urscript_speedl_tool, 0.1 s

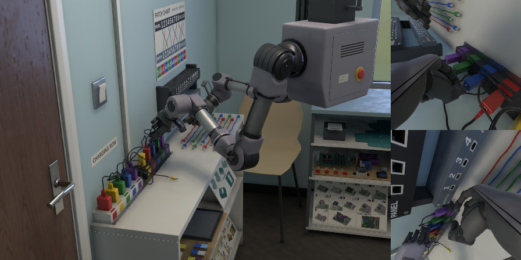R -52 653 1969, -53 9 -84, -47 80 38, 9, tips 16 29 108, 22 63 109, 5 44 74, -11 40 66, -27 38 59. L -194 667 1782, -78 63 2, -23 -26 -94, 0, tips 24 -37 124, 21 -51 119, 5 -46 118, -11 -32 67, -26 -32 61. Base. Camera 785, -1 34 94, 100 3 0

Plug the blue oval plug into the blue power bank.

speedl(in_tool([0.000, 0.000, 0.000, 0.00, 0.00, 0.00]), a=5) # right
rq_move(229) # right
set_thumb([0.000, 0.000, 0.000]) # right
set_index([0.000, 0.000, 0.000]) # right
set_middle([0.000, 0.000, 0.000]) # right
set_ring([0.000, 0.000, 0.000]) # right
set_little([0.000, 0.000, 0.000]) # right
speedl(in_tool([0.013, -0.006, 0.020, 0.00, 0.00, 0.00]), a=5) # left
rq_move(255) # left
set_thumb([0.000, 0.000, 0.000]) # left
set_index([0.000, 0.000, 0.000]) # left
set_middle([0.000, 0.000, 0.000]) # left
set_ring([0.000, 0.000, 0.000]) # left
set_little([0.000, 0.000, 0.000]) # left
set_base([0.000, 0.000, 0.00])
